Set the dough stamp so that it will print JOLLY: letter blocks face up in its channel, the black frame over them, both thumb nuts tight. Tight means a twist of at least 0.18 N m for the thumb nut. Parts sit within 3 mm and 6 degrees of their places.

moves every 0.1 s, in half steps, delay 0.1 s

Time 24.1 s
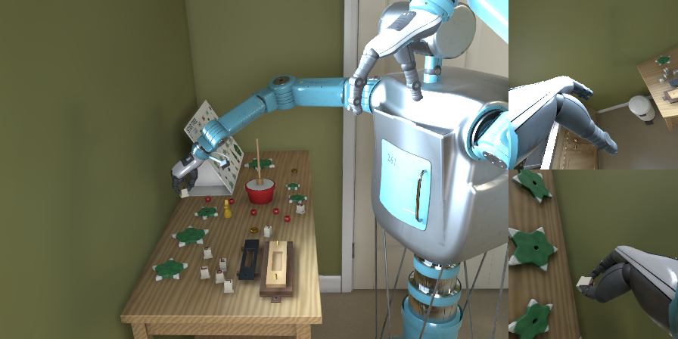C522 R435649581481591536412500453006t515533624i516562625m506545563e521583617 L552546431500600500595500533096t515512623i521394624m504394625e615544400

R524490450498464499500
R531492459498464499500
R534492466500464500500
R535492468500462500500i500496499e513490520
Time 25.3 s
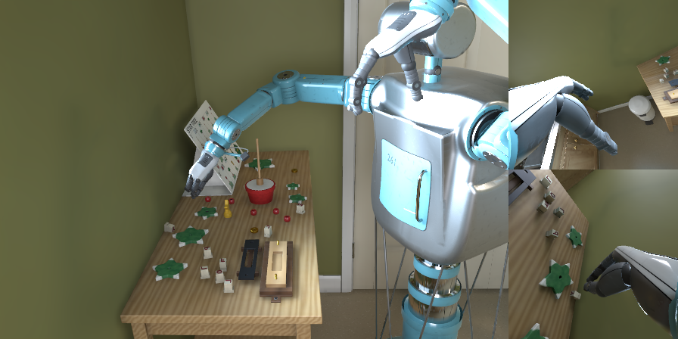C522 R447645564465591521447499415000t515541624i516555626m506543574e525581623 L552546431500600500595500533096t515512623i521394624m504394625e615544400

R497502501t500501499i500498499
R492508503500498500500t500493500i499506500
R483516503502496501500t500483500i499516500
R472524507502492501500t500480500i499518500
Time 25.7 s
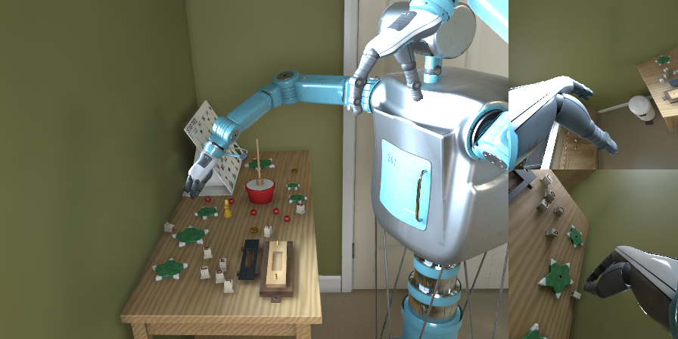C522 R445647565465591521448499415002t515535624i516560626m506543574e524581622 L552546431500600500595500533096t515512623i521394624m504394625e615544400

R463532507501490503500
R455538509501488503500
R451540510503486504500
R448542510503486504500i500501500
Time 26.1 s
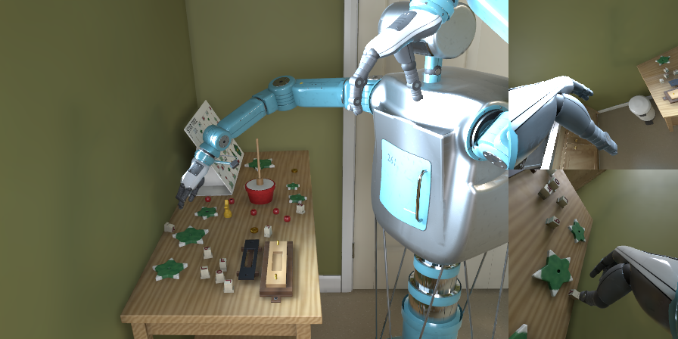C522 R436655566461590519455500410023t515521624i515573625m507543574e520586616 L552546431500600500595500533096t515512623i521394624m504394625e615544400

R451540510503488504500
R456536508503488504500
R465528508501490503500
R477520507501494503500
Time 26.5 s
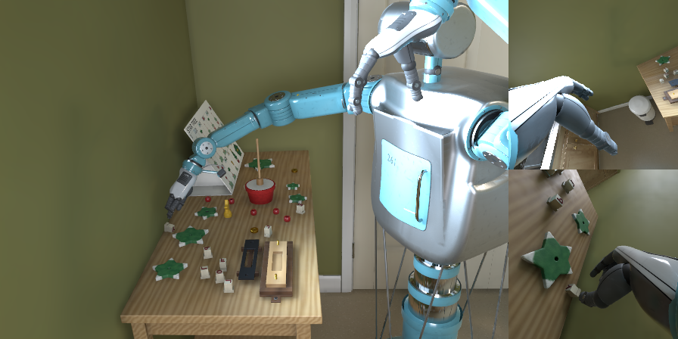C522 R427662568459590517463500407023t515520624i515573625m507543574e517594608 L552546431500600500595500533096t515512623i521394624m504394625e615544400

R487512505501496503500
hold
hold
hold
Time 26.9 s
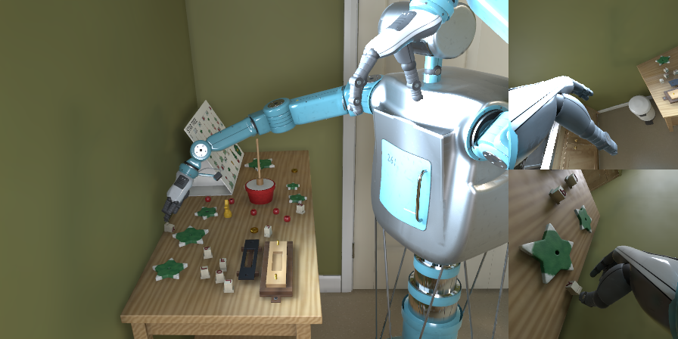C522 R425664569458589516465500406023t515520624i515573625m507543574e516599602 L552546431500600500595500533096t515512623i521394624m504394625e615544400

hold
hold
R498506499
R497514501501502503500
R497524501502504505500
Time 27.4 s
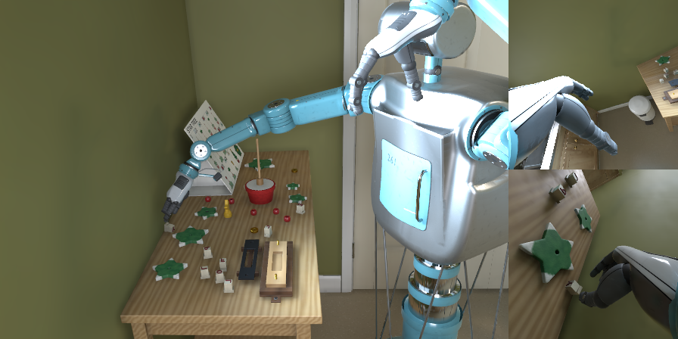C522 R424665569457589516464500407023t515520624i515573625m507543574e516599602 L552546431500600500595500533096t515512623i521394624m504394625e615544400

R495532502502504505500
R495534502502504505500
R495534502503504504500
R495528502503502504500
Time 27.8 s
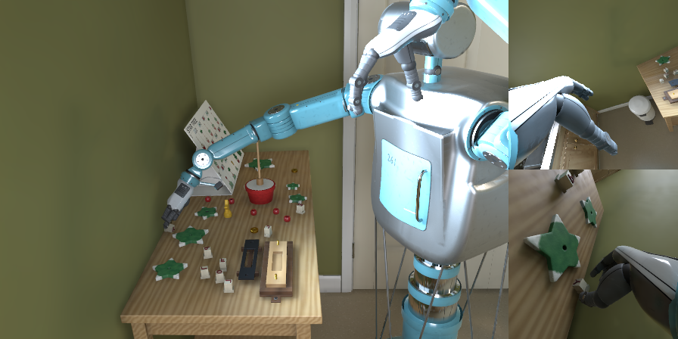C522 R423672569454587519461500408023t515520624i515573625m507543574e517604598 L552546431500600500595500533096t515512623i521394624m504394625e615544400

R495524502
R497516501
R500510500
hold
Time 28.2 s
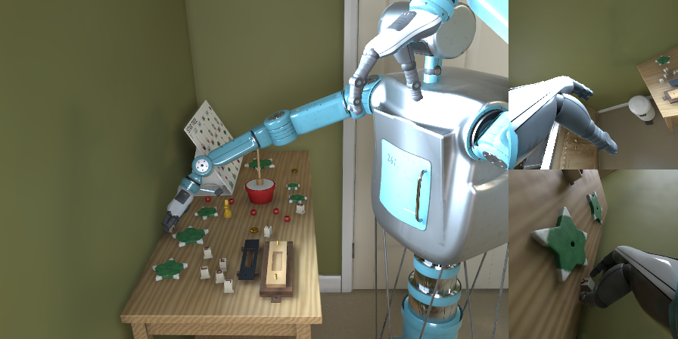C522 R423676569454586520461500408023t515520624i515573625m507543574e517607594 L552546431500600500595500533096t515512623i521394624m504394625e615544400

hold
hold
R500500500500502500500t500505500i500495500
hold
Ri500495500
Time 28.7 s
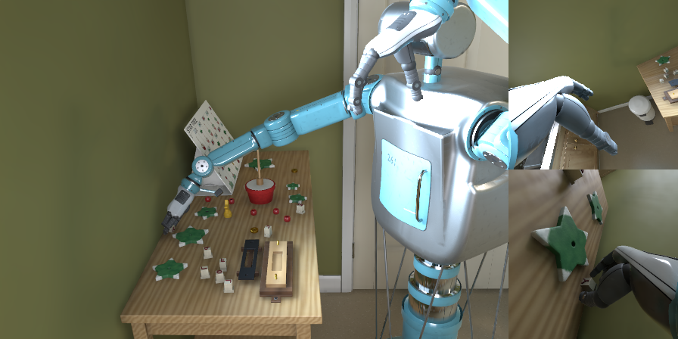C522 R423676569454586520461500408022t515521624i515572625m507543574e517607594 L552546431500600500595500533096t515512623i521394624m504394625e615544400

Rt500504500i500495500
Ri500495500
Rt500503500i500495500
Rt500504500i500494500
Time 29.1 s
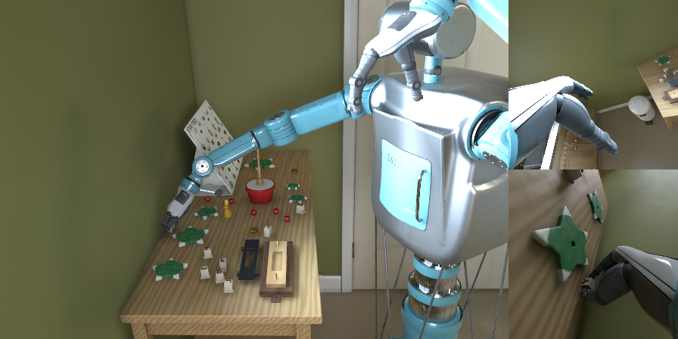C522 R423676569454586520460500408012t515527624i515565626m507543574e517607594 L552546431500600500595500533096t515512623i521394624m504394625e615544400

Ri500494500
Rt500504500i500494500
Rt500499500i500498499
Rt500504499i501494498m500500499
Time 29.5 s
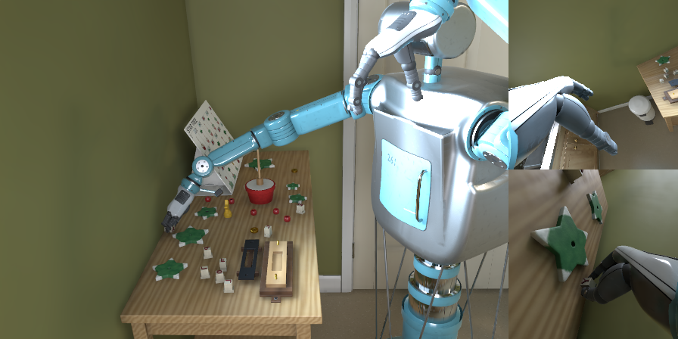C522 R423676569454586520460500408007t515529624i515560626m507543574e517607594 L552546431500600500595500533096t515512623i521394624m504394625e615544400

Rt501510497i502490496m500500497
Rt501514496i502488496
Rm500500497
Rm500500497
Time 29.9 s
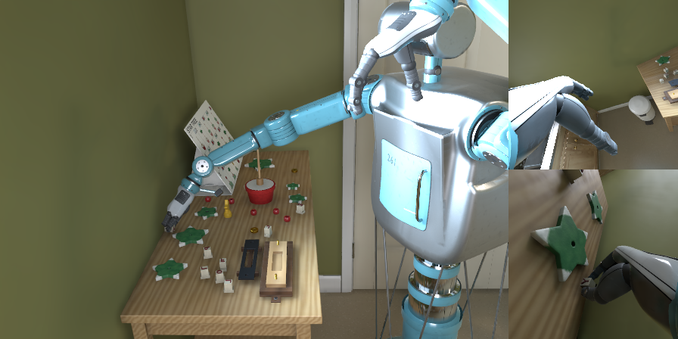C522 R423676569454586520460500408006t515530624i516558625m507543572e517607594 L552546431500600500595500533096t515512623i521394624m504394625e615544400

R501494498i502488496m500500497
R503486499499502497500m500500497
R505476498497504496500
R511468496497504496500t502513497m500500497
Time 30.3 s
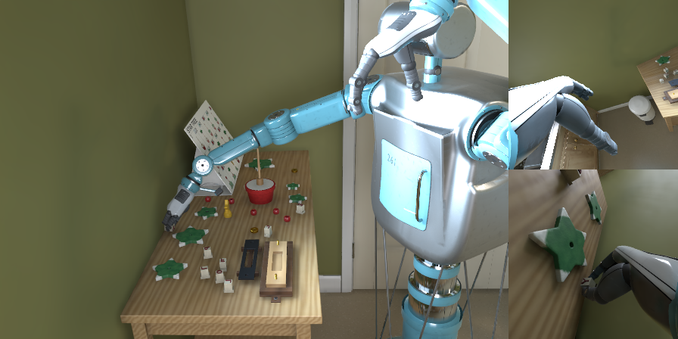C522 R423675569454587520460500408006t515530624i516558625m507544568e517605596 L552546431500600500595500533096t515512623i521394624m504394625e615544400

R513462495496508494500e496454536
R516464494495512491500m500500497
R519472494495516488500
R521480493494520486500
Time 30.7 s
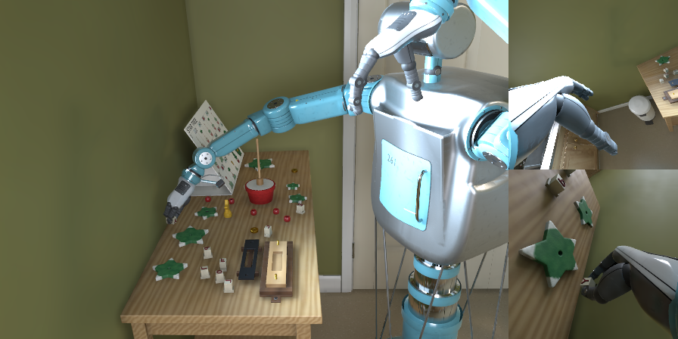C522 R426667568459589521454500411006t515531624i516558625m507544565e516597603 L552546431500600500595500533096t515512623i521394624m504394625e615544400

R520488490490526484500m500501498
R520494490488530483500
R522498491488530483500
R522498491486530484500
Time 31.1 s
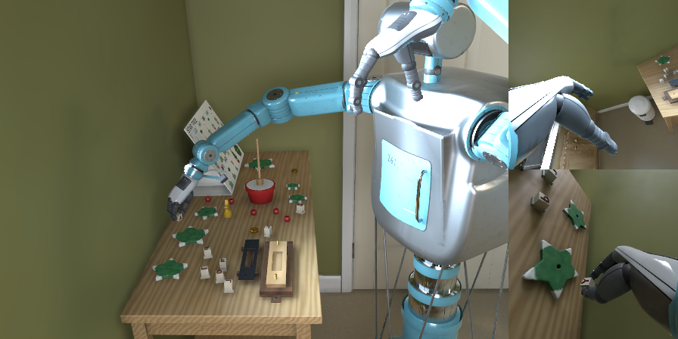C522 R431665566475595520437500423006t515531624i516558625m507545563e516589605 L552546431500600500595500533096t515512623i521394624m504394625e615544400

R522498491486530484500
R521496488485530486500
R523498489484530488500e500478504
R522498491484530488500e503484508
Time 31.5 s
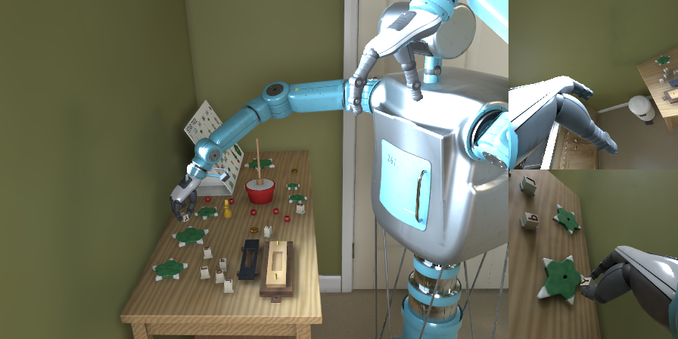C522 R437664564490599513421500439006t515531624i516558625m507545563e516585606 L552546431500600500595500533096t515512623i521394624m504394625e615544400

R522498491482530487500e505490512
R524500492481530489500e506488514
R523498493482530491500
R524498492481530493500
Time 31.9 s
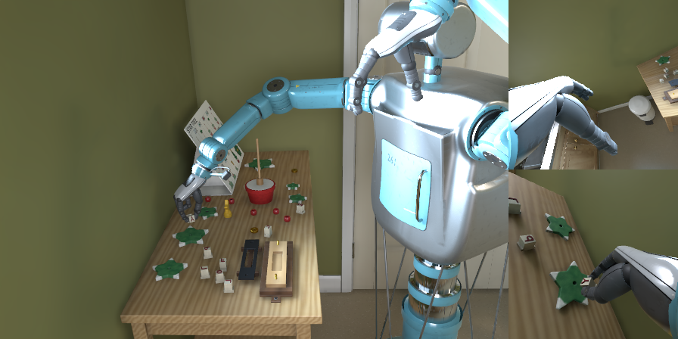C522 R442664561500600501409500458006t515531624i516558625m507545563e517583609 L552546431500600500595500533096t515512623i521394624m504394625e615544400

R524500492481530493500
R523500493481530493500
R524500492480530495500
R526500493479530497500
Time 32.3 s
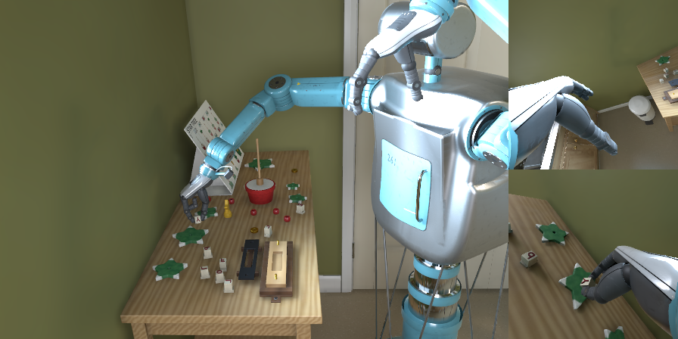C522 R447664559503599489403500476006t515531624i516558625m507545563e518582612 L552546431500600500595500533096t515512623i521394624m504394625e615544400

R526500493479530498500
R526500493479530498500
R527500491479530498500
R527500491479530501500
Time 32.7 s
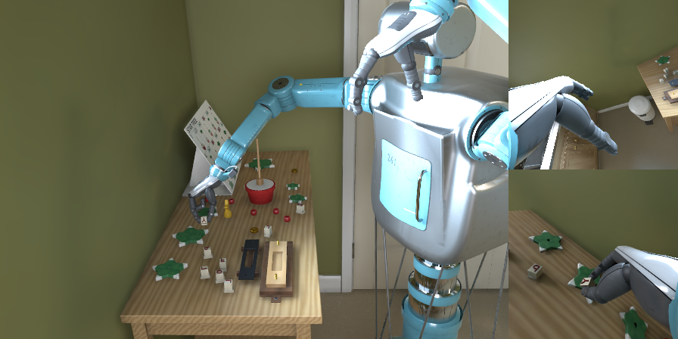C522 R452664557500596473400500499006t515531624i516558625m507545563e522585618 L552546431500600500595500533096t515512623i521394624m504394625e615544400

R526500493479530501500
R526500493479530503500
R527500491479530506500e513516515
R529502490479530506500
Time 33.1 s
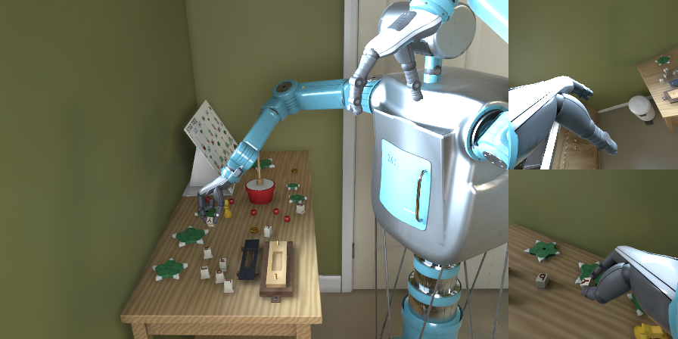C522 R458663555490590458403500524006t515531624i516558625m507545563e526591624 L552546431500600500595500533096t515512623i521394624m504394625e615544400

R529502492479530506500
R527500491481530506500
R528500489482530509500
R528502489481530511500
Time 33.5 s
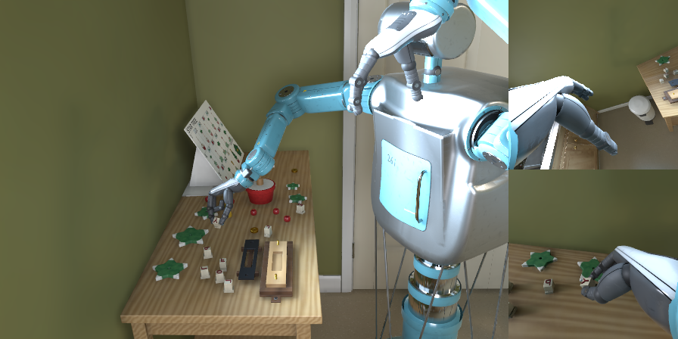C522 R463663553477583450410500543006t515531624i516558625m507545563e528594625 L552546431500600500595500533096t515512623i521394624m504394625e615544400

R525508490481528511500
R521514493484524510500
R516522494486520511500
R511530496488518512500e506544483
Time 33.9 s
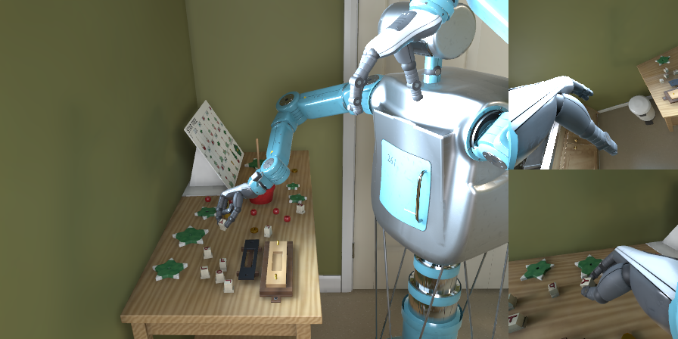C522 R468664551460574446420500560006t516531624i516558625m507545563e529601624 L552546431500600500595500533096t515512623i521394624m504394625e615544400

R505534498488516510500e513550486
R503534499492512507500e514546489
R502526501495508506500e512534493
R503516499496504505500e509522495
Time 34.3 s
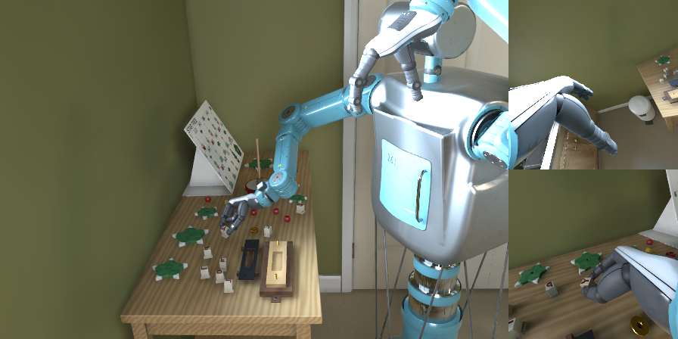C522 R469671550448566446428500569006t516531624i516558625m507545563e531610621 L552546431500600500595500533096t515512623i521394624m504394625e615544400

Re505512498
R500502500
hold
hold
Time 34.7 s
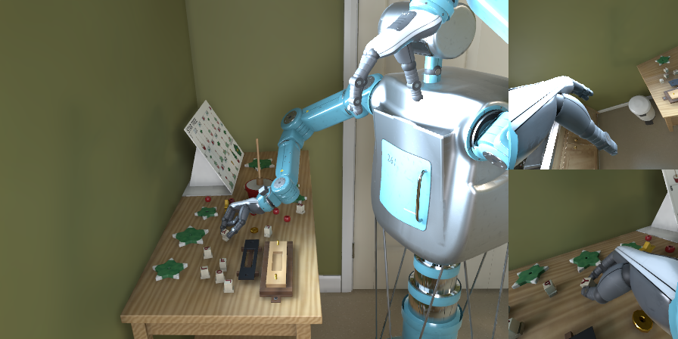C522 R469673550446564446429500571006t516531624i516558625m507545563e532613620 L552546431500600500595500533096t515512623i521394624m504394625e615544400

R500502500
R500506500
R502508501e507512499
R502508501e511516501
R502508501e509514500
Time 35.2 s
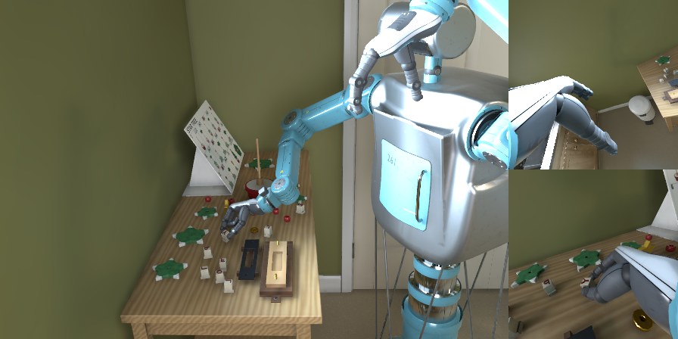C522 R469674550446564446429500571006t516531624i516558625m507545563e533614620 L552546431500600500595500533096t515512623i521394624m504394625e615544400

R502508501e507512499
R502508501e505510498
R498498499e496498498
R499498497
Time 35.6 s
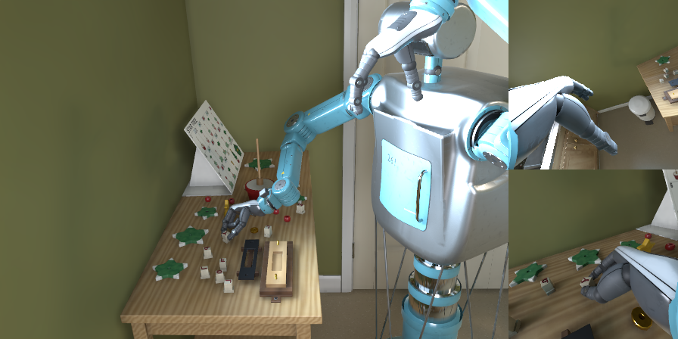C522 R470675550446564446429500571006t517531624i516558625m507545563e534617621 L552546431500600500595500533096t515512623i521394624m504394625e615544400

hold
hold
hold
hold
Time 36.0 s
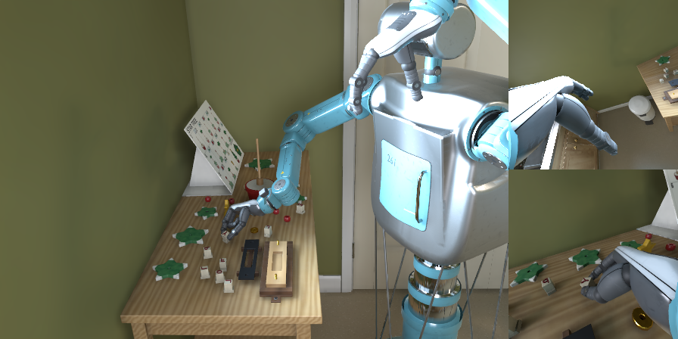C522 R470674550446564446429500571006t516531624i516558625m507545563e534616621 L552546431500600500595500533096t515512623i521394624m504394625e615544400

Rt500506498i501494498
R500498500t499500500i500499500
Rt500499500i500501500e506506501
Rt500499500i500501500
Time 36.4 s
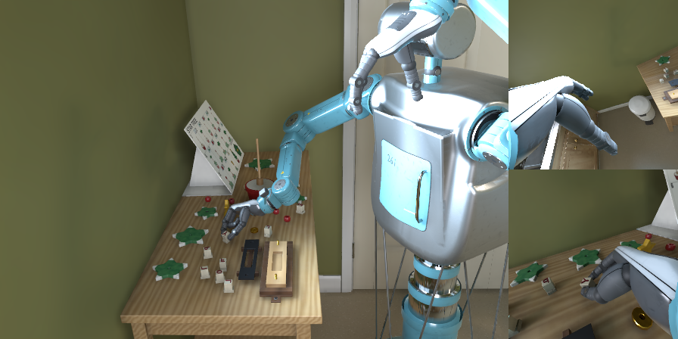C522 R469674550446564446429500571008t516530624i516560626m507545563e534616621 L552546431500600500595500533096t515512623i521394624m504394625e615544400

Rt501498500i500502500
Rt501497500i500503500
R499496502t500492500i499510500m500499504
R501488503503500499500t499488500i499515500e505500504
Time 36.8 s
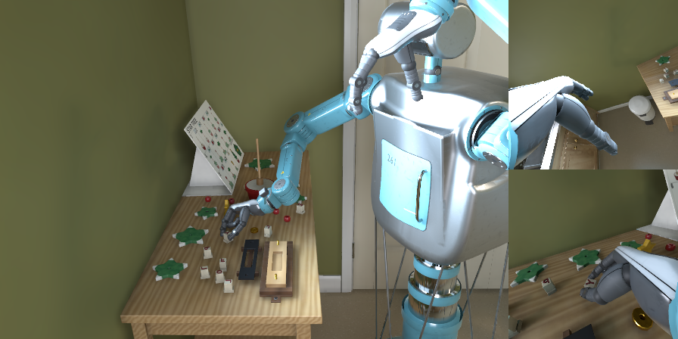C522 R469674550446564446429500571014t516525624i516564626m507544563e535617621 L552546431500600500595500533096t515512623i521394624m504394625e615544400

R503476504t499484500i500518500m500499508e509502509
R505468504504500497500t499489500m500499507e509498513
R505462504504496495500m499500506
R503462504505492494500
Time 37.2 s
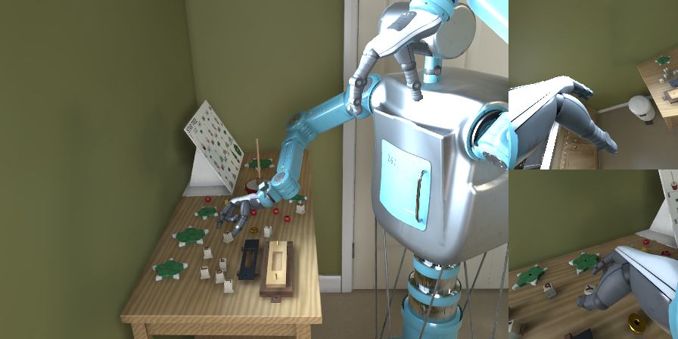C522 R470668551448567447428500570036t515511625i516582626m507543572e536615624 L552546431500600500595500533096t515512623i521394624m504394625e615544400

R499468502508486493500i499501500
R497476501511478492500m500500501
R496484500513474491500
R495488497514470489500
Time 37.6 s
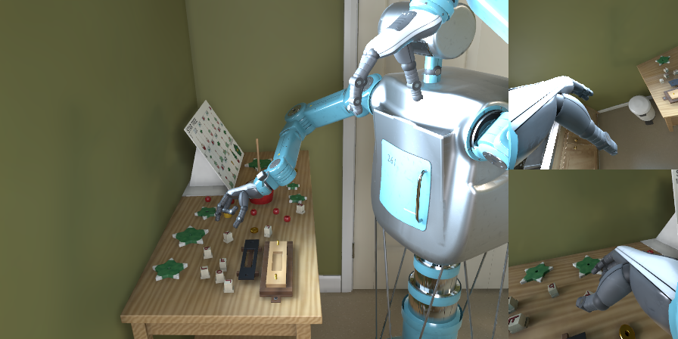C522 R470662551460574446419499559038t515510624i515583626m506543574e536609628 L552546431500600500595500533096t515512623i521394624m504394625e615544400

R493488497516468490500
R493488497515468492500
R495490497515470492500
R495490497517470493500
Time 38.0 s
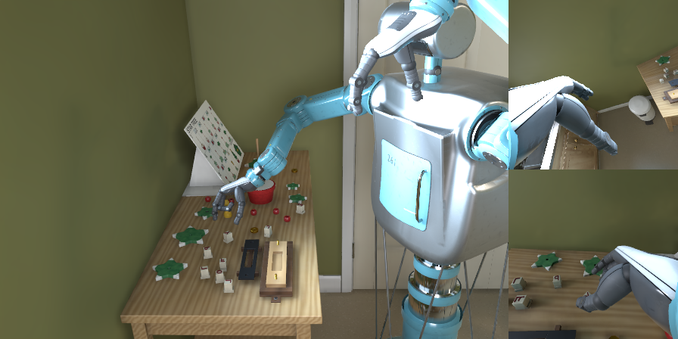C522 R470660550478582448408500538038t515510624i515583626m506543574e535603630 L552546431500600500595500533096t515512623i521394624m504394625e615544400

R495488497516468494500
R495488497518468495500
R495490497518470495500
R495492496517468497500e487476494
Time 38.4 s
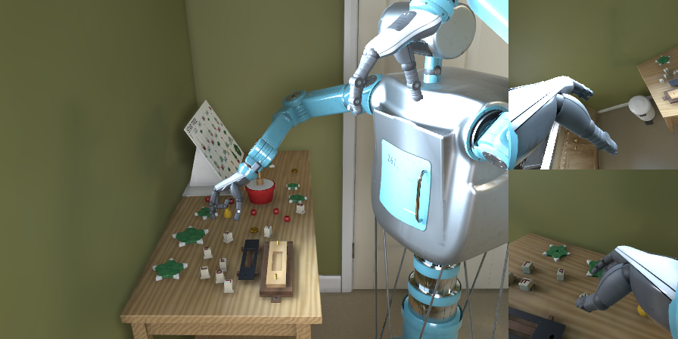C522 R469658550493589456401500516038t515510624i515583626m506543574e533599630 L552546431500600500595500533096t515512623i521394624m504394625e615544400

R495492496518468500500
R495492496518468500500
R497496496516468499500
R499498497515468501500
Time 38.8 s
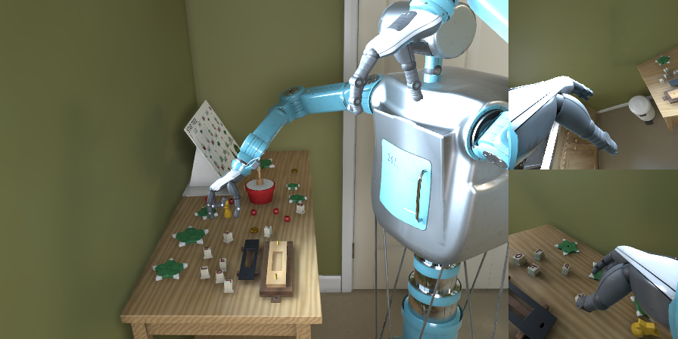C522 R469657550502594466400500494038t515510624i515583626m506543574e531596629 L552546431500600500595500533096t515512623i521394624m504394625e615544400

R499498497516468503500
R499500497516468503500
R499500497515468505500
R499500497515468505500
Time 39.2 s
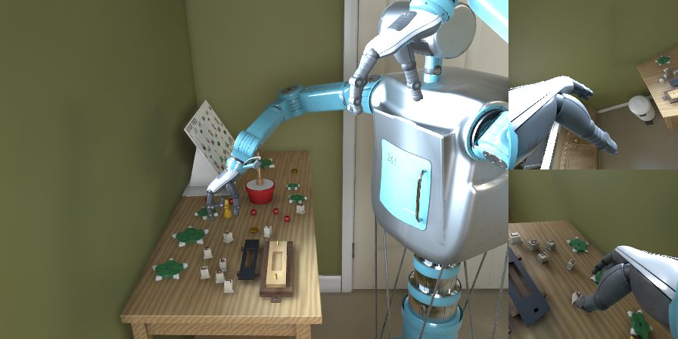C522 R469657550506597478404500470038t515510624i515583626m506543574e529594627 L552546431500600500595500533096t515512623i521394624m504394625e615544400

R501498498514468507500
R501500498514468507500
R501500498514468507500
R501500498514468509500
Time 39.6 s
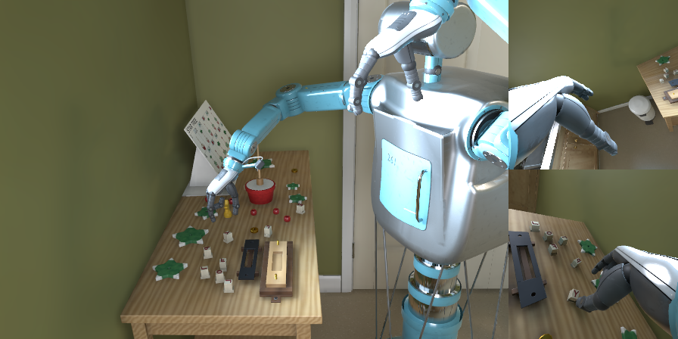C522 R469657550505599490415499448038t515510624i515583626m506543574e528592625 L552546431500600500595500533096t515512623i521394624m504394625e615544400

R501500498512472508500
R501498498508476506500
R501500498506482505500e496490498
R501500498505490504500
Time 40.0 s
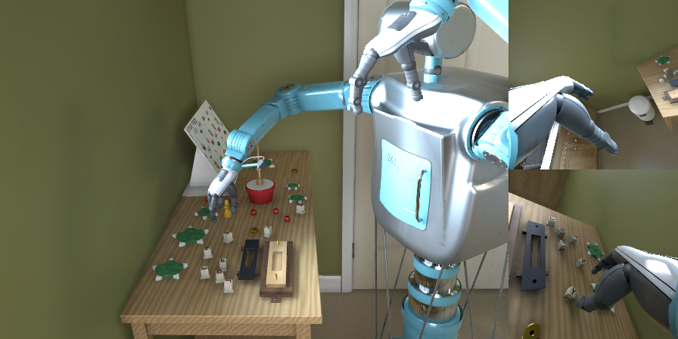C522 R469657550501600499427500432038t515510624i515583626m506543574e527591624 L552546431500600500595500533096t515512623i521394624m504394625e615544400

R501500498501496503500
R500500500500498500500
hold
hold
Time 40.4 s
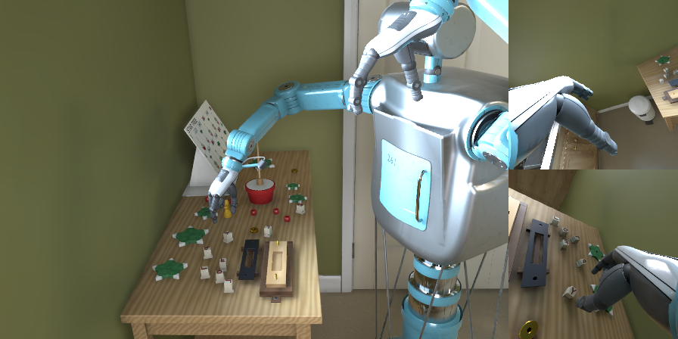C522 R469657550499600500429499429038t515510624i515583626m506543574e526590624 L552546431500600500595500533096t515512623i521394624m504394625e615544400

hold
R502508501t500505500i500496500
R502518501
R504530502500502500500i500496500
R504540502t500504500i500494500
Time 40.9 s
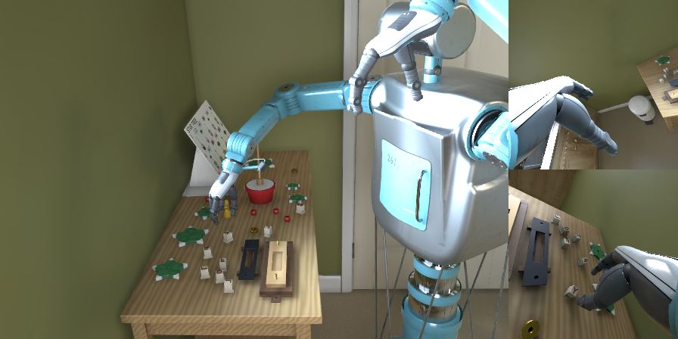C522 R469660550499600500429500430032t515514625i515579626m506543574e526591624 L552546431500600500595500533096t515512623i521394624m504394625e615544400

R504546502500502500500t500504500i500494500
R502546501t500504500i500493500
R502540501t500504500i500493500
R502532501t500504500i500493500
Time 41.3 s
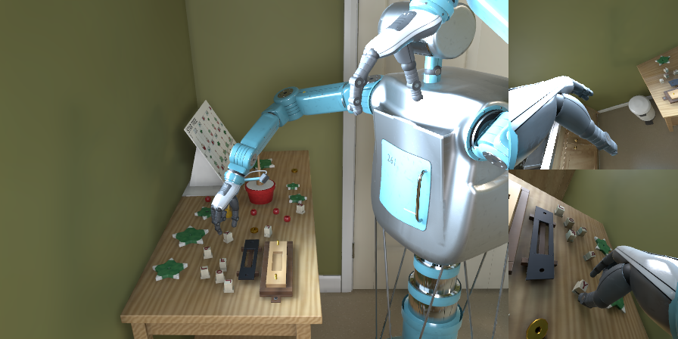C522 R470670550500600500428500431023t515519625i515571626m506543574e526596622 L552546431500600500595500533096t515512623i521394624m504394625e615544400

R500520500t500504500i500493500
R500512500t500505500i500493500
R500506500t500505500i501492500
Rt500505500i501492500
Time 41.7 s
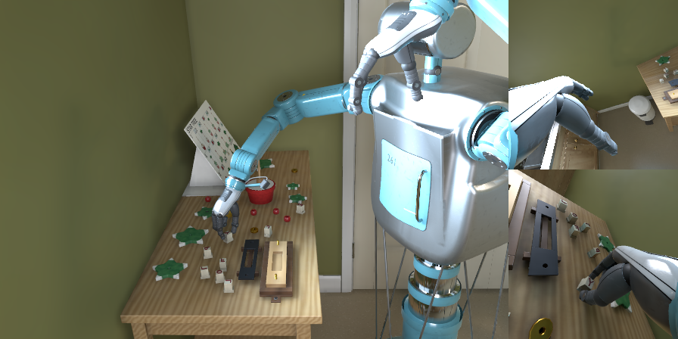C522 R470673550500600500428500431014t515524625i515563626m506543574e526597622 L552546431500600500595500533096t515512623i521394624m504394625e615544400

R500500500t500505500i501492500
Rt500505500i501492500
Rt500504499i501494498
Rt500509498i501490496m500500498
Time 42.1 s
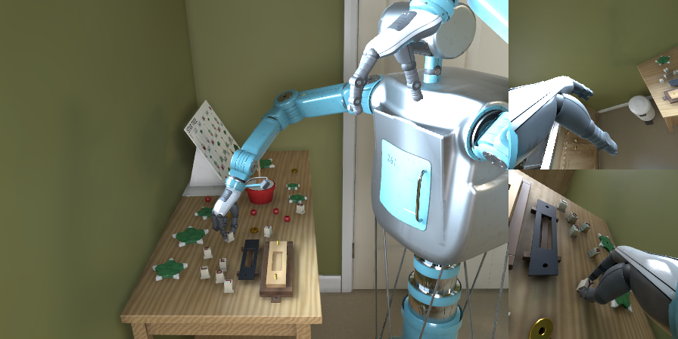C522 R470673550499600500428500431009t515526625i516557627m506543574e526597622 L552546431500600500595500533096t515512623i521394624m504394625e615544400

Rt501514496i502487494m500500497
Rt501515496i502487495m500500497
Rm500500497
Rm500500497
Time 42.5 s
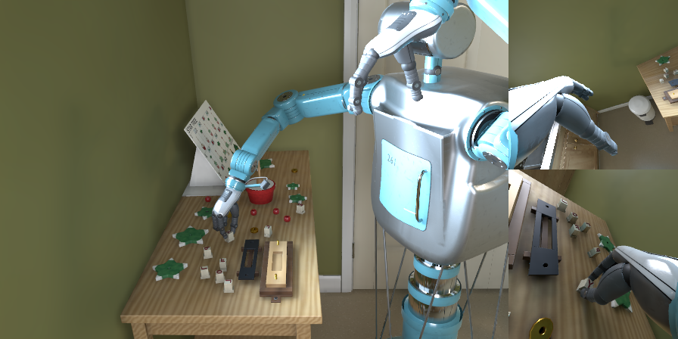C522 R470673550499600500428500431008t515527625i516557626m506543571e526597622 L552546431500600500595500533096t515512623i521394624m504394625e615544400

R500498500m500500497
R500492500
R500482500m500500497
R500468500501500498500
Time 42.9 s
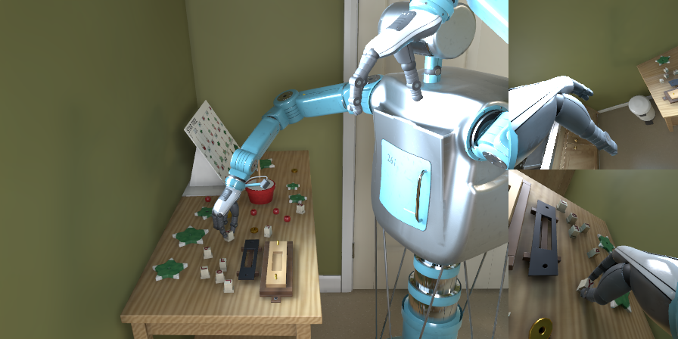C522 R470672550499600500428500430008t515527624i516557626m506544568e526597622 L552546431500600500595500533096t515512623i521394624m504394625e615544400

R500456500
R502448496500502500500t502513496m500500497 L498502499
R507446490498506499500 L497508501
R515452478499510497500e496480500 L492518503
